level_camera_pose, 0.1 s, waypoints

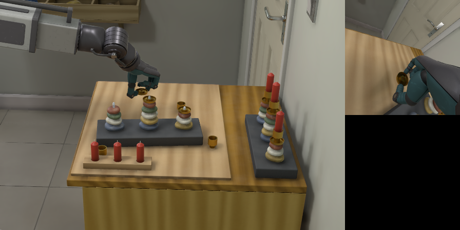R -72 777 1549, 0 100 0, 70 0 71, 13, tips 18 25 104, 17 74 105, 7 32 73, -8 29 66, -17 31 59. Base. Camera 1667, 1 48 88, 100 -3 0
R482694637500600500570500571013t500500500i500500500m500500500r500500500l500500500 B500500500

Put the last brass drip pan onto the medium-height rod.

R477692631499600500568501573000t500503499i501496499m500500501l501500501
